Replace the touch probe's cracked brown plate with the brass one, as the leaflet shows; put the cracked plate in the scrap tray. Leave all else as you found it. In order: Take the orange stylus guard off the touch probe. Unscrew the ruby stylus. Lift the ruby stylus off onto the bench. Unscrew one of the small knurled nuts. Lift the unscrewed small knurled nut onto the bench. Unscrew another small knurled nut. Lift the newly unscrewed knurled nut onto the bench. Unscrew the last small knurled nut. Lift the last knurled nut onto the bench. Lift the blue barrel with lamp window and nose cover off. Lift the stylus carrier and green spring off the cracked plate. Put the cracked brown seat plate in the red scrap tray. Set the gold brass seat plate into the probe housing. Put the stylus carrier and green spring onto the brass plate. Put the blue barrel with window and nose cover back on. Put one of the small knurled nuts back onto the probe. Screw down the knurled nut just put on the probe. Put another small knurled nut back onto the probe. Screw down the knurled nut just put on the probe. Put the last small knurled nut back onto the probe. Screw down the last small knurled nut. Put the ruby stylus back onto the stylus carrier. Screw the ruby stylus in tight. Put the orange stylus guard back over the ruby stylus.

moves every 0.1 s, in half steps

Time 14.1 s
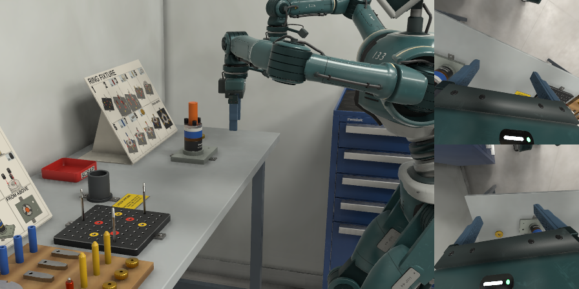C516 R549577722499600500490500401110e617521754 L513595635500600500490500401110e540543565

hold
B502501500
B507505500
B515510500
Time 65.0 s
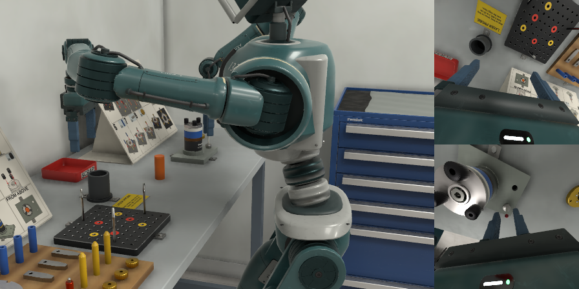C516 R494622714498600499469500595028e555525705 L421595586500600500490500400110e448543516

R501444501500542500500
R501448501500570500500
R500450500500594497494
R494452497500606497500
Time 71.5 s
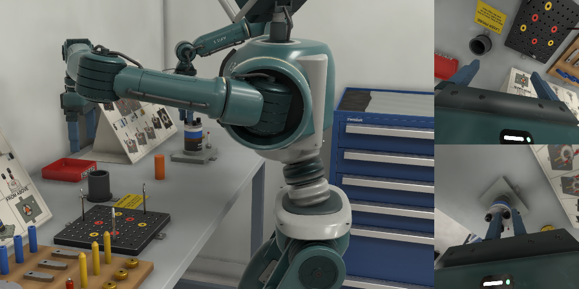C516 R477609701499600500436500577022e547531710 L421595586500600500490500400110e448543516

R500500500500612500500
R500500500501614501500
R500500500501614501500
R500500500500614500500e492472489
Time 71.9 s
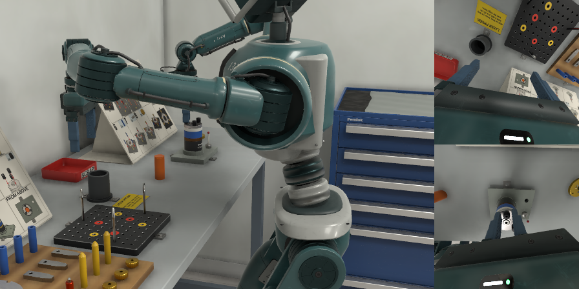C516 R477609701499600500514500599022e546527708 L421595586500600500490500400110e448543516

R500500500500614500500
R500500500500612500500
R500498500500612500500
R500498500500612500500
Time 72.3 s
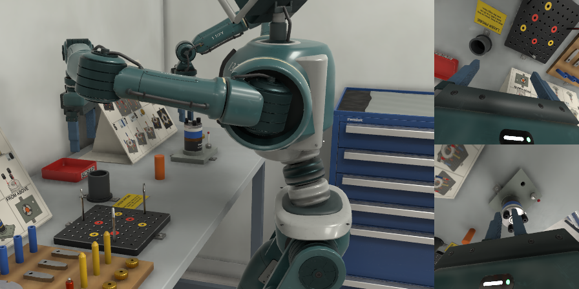C516 R477609701499600500582501557022e544521706 L421595586500600500490500400110e448543516

R500500500500612500500
R500500500500614500500
R500500500500614500500
R500500500500614500500e475460474
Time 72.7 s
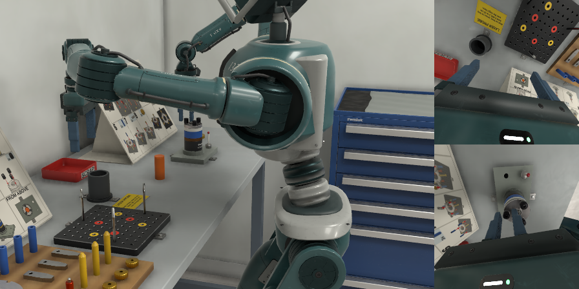C516 R476609701499600500597501478022e541515702 L421595586500600500490500400110e448543516

R501500499500612500500
R500500500500612500500
R500500500500604500500
R501500501500568500500
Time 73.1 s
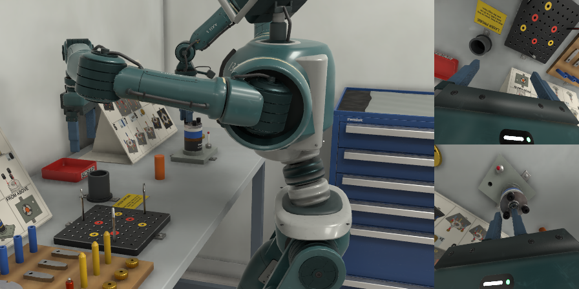C516 R476609701499600500555501416022e534507696 L421595586500600500490500400110e448543516

hold
hold
hold
R499500499499500499477
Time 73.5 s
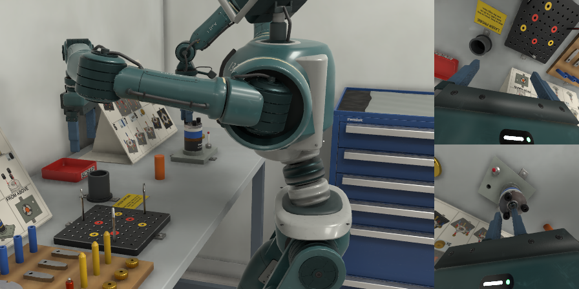C516 R477609701499600500551500414022e534505695 L421595586500600500490500400110e448543516

hold
R500500500
hold
R501500499500474500500
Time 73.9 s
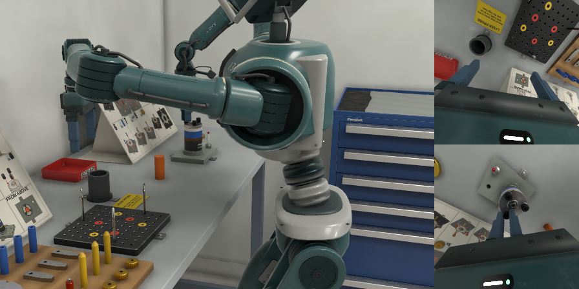C516 R476609701499600499552500414013e533506695 L421595586500600500490500400110e448543516

R501500499500430500500
R501500499500398500500
R501500499500388500500
R501500499500386500500
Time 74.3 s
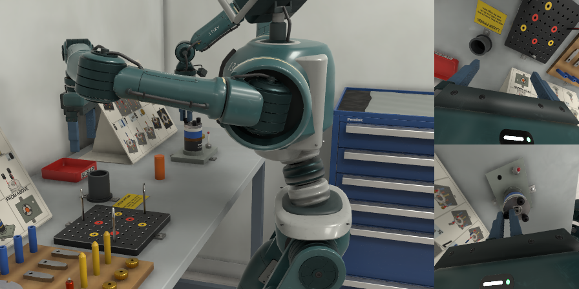C516 R476609701500600500595500469013e538511700 L421595586500600500490500400110e448543516

R501500499500386500500
R501500499500386500500
R501500499500386500500
R501500499500386500500
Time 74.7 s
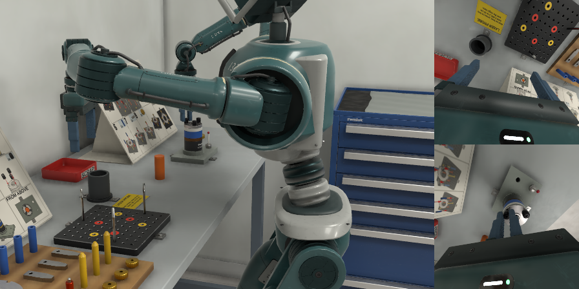C516 R476609701499600500587500549013e543518704 L421595586500600500490500400110e448543516

R501500499500386500500
R501500499500384500500
R501500499500386500500
R501500499500386500500
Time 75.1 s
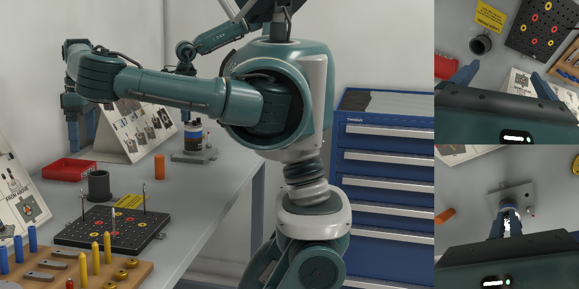C516 R476609701499600500522500597013e546525707 L421595586500600500490500400110e448543516

R501500499500386500500
R500500500501386499500
R500500500501388499500
R501500501500386500500
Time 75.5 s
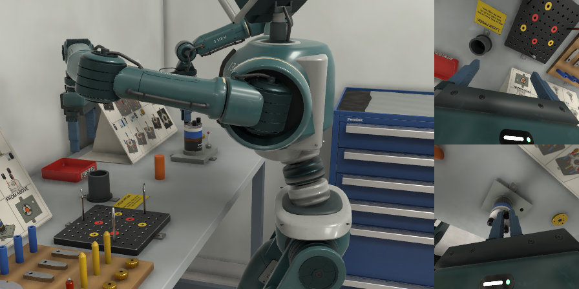C516 R476609701499600500443499582013e547529709 L421595586500600500490500400110e448543516

R501500501500386500500
R500500500500388500500
R500500500500388500500
R500500500500386500500
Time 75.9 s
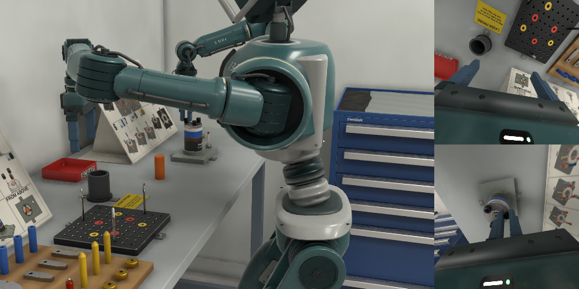C516 R477609701498600499401499514013e548533710 L421595586500600500490500400110e448543516

R500500500501386499500
R500500500501386499500
R500500500500386500500
R500500500500388500500
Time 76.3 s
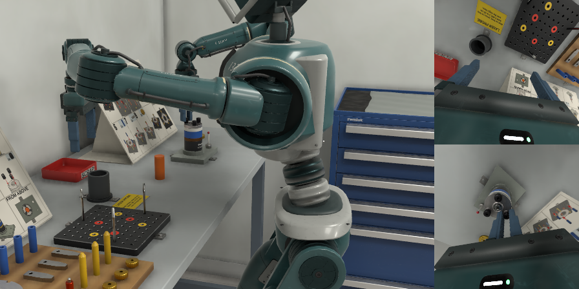C516 R477609701499600500423499436013e549535711 L421595586500600500490500400110e448543516

R499500501500388500500
R499500501500412500510
R499500501500456500500
R500500500500488500500
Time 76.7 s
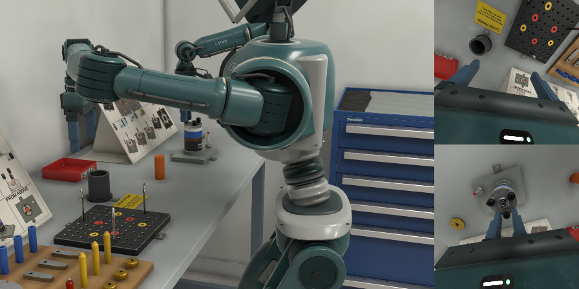C516 R476609701499600500464499407023e549537711 L421595586500600500490500400110e448543516

hold
R500498500500524500500
R500500500500570500500
R500500500500602500500
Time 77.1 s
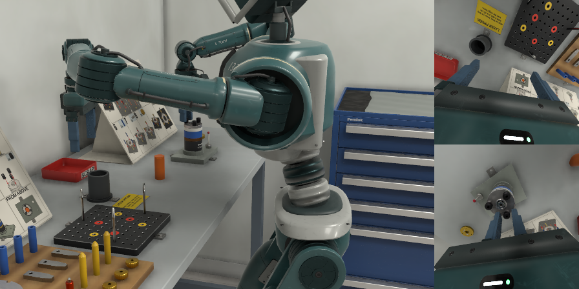C516 R477609701499600500436499423023e549536711 L421595586500600500490500400110e448543516

R500500500500612500500
R500500500500612500500
R500500500500614500500
R500500500500614500500
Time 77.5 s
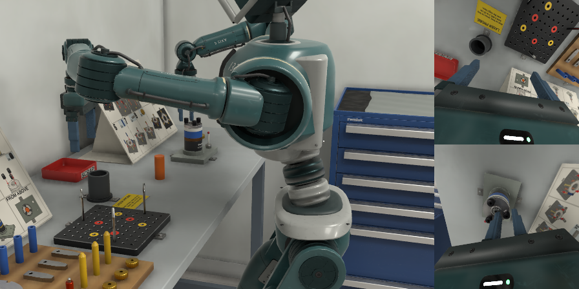C516 R477609701499600500400499495023e549534711 L421595586500600500490500400110e448543516

R500500500500614500500
R500500500500612500500
R500500500501612501500
R500500500501614501500
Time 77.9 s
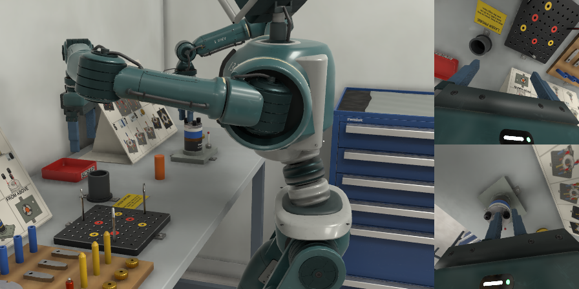C516 R477609701499600500428499570023e548531710 L421595586500600500490500400110e448543516

R500500500500614500500
R500500500499614501500
R500500500500612500500
R500500500500612500500e490474490
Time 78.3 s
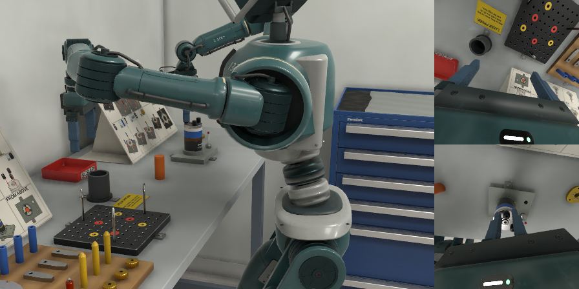C516 R477609701499600500503500600023e547528709 L421595586500600500490500400110e448543516

R500500500500612500500
R500500500500614500500
R500500500500614500500
R500500500501614501500
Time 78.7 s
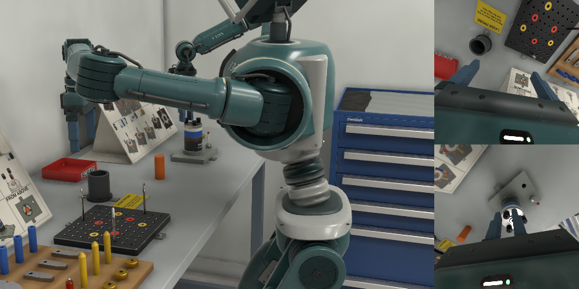C516 R477609701499600500576501565023e544522706 L421595586500600500490500400110e448543516

R500500500500612500500
R501500499500612500500
R500500500500612500500
R500498500500614500500
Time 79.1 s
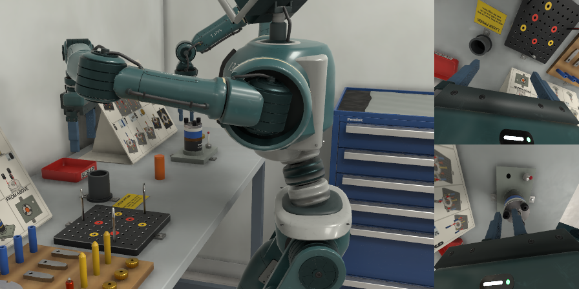C516 R476609701499600500599501488023e541516703 L421595586500600500490500400110e448543516

R500498500500612500500
R500500500500614500500e472458471
R501500499500614500500
R501500501500588500500
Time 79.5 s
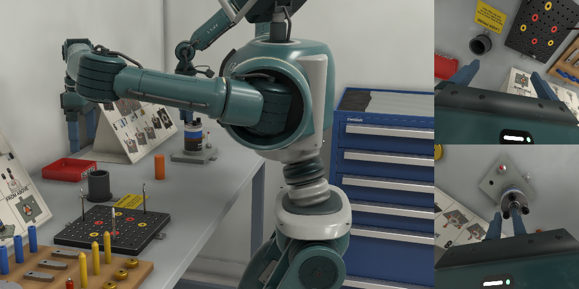C516 R477609701499600500559500419023e536508697 L421595586500600500490500400110e448543516

R500500500500544500500
R500500500
hold
hold
R500500500500498500477
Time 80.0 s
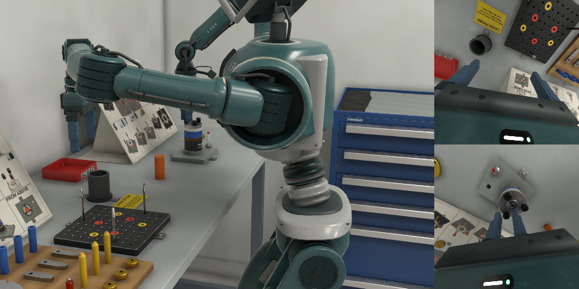C516 R477609701499600500550500414023e534506696 L421595586500600500490500400110e448543516

hold
hold
hold
hold
hold
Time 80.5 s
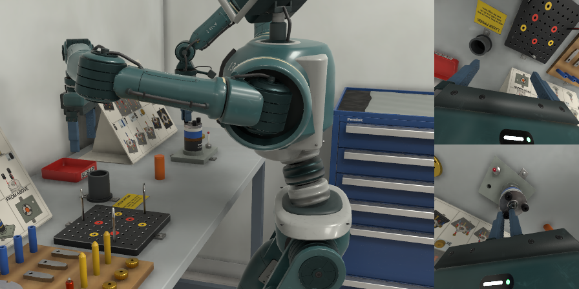C516 R476609702499600500551501414012e534506696 L421595586500600500490500400110e448543516

R501500499500476500500
R501500499499432499500
R501500499499400499500
R501500499499388499500
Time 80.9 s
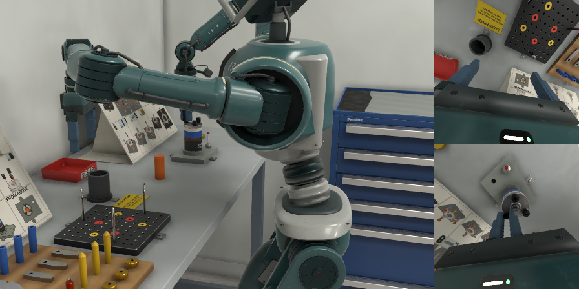C516 R476609702499600500581501442012e537510699 L421595586500600500490500400110e448543516

R501500499500386500500
R501500499500386500500
R501500499499386499500
R501500499499386499500
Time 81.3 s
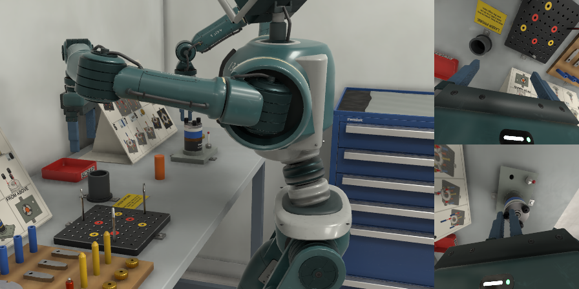C516 R476609702499600500598501521012e542517704 L421595586500600500490500400110e448543516

R501500499499386499500
R501500499500386500500
R501500499500386500500
R501500499499386499500
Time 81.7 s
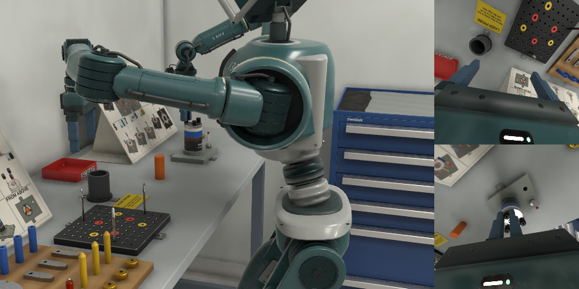C516 R476609701499600500550500586012e545524707 L421595586500600500490500400110e448543516

R501500499499388499500
R503500500500388500500
R503500500500386500500
R503500500501386499500
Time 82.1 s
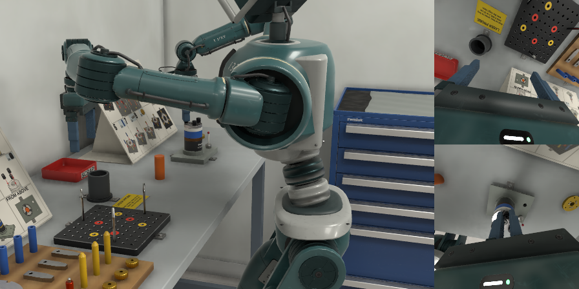C516 R476609701499600500470500595012e547529709 L421595586500600500490500400110e448543516

R501500501501388499500
R501500501500388500500
R501500501500388500500
R501500501501386499500
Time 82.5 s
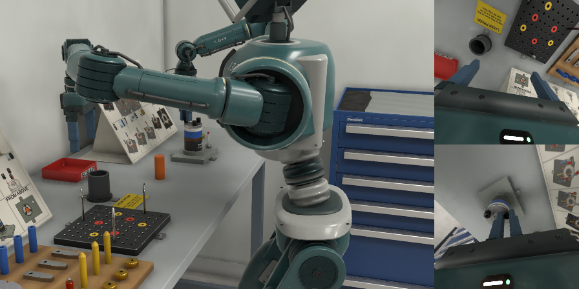C516 R476609701498600500410499543012e548532710 L421595586500600500490500400110e448543516

R501500501501386499500
R501500501501388499500
R501500501500386500500
R499500501500386500500
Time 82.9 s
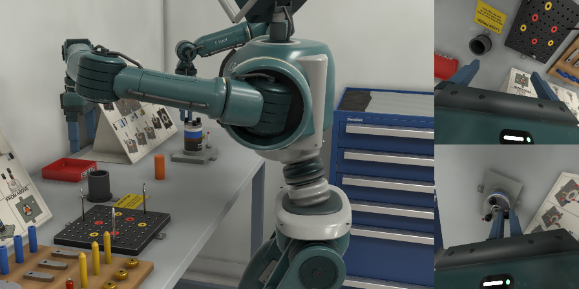C516 R477609701498600500407498462012e549535711 L421595586500600500490500400110e448543516

R499500501501388499500
R499500501501388499500
R499500501500410500510
R499500501500454500500
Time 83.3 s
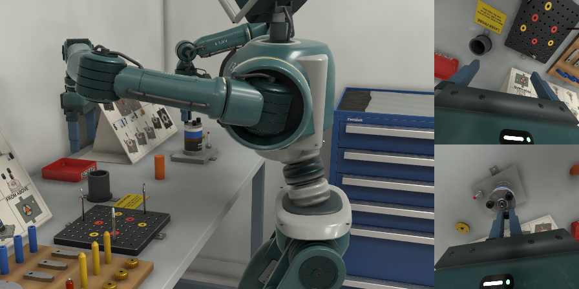C516 R477608701499600500459499409013e549537711 L421595586500600500490500400110e448543516

hold
hold
R501500499500526500500
R501500499500570500500
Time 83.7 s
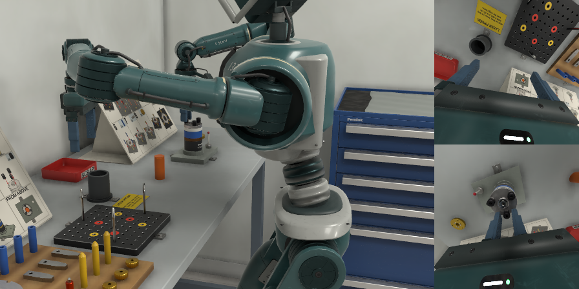C516 R477609701499600500458499409022e549537711 L421595586500600500490500400110e448543516

R500500500500602500500
R500498500500612500500
R500500500500612500500
R500500500500612500500
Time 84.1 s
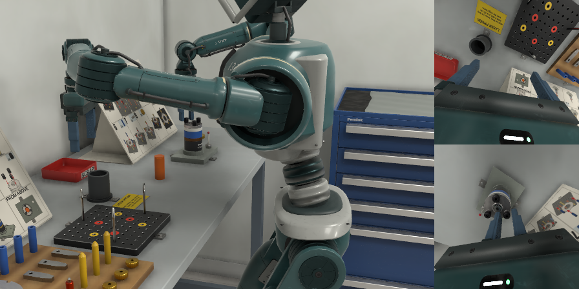C516 R477608701499600500407499464022e549535711 L421595586500600500490500400110e448543516

R500500500500614500500
R500500500501614501500
R500500500501614501500
R500500500500612500500
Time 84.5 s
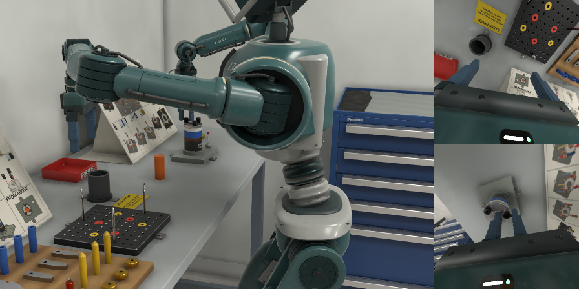C516 R477608701499600500411499545022e548532710 L421595586500600500490500400110e448543516

R500500500499612501500
R500500500500614500500
R500500500500614500500
R500500500500612500500
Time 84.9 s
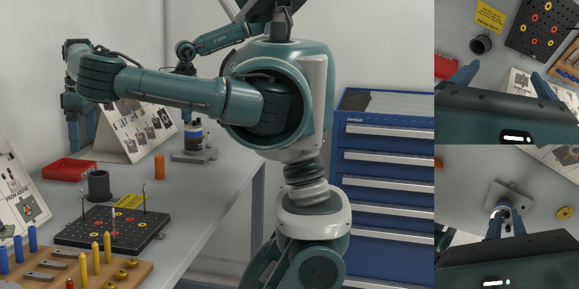C516 R477609701499600500473500596022e547529709 L421595586500600500490500400110e448543516

R500500500501612501500
R500500500501614501500
R500500500500614500500e489472489
R500500500500614500500
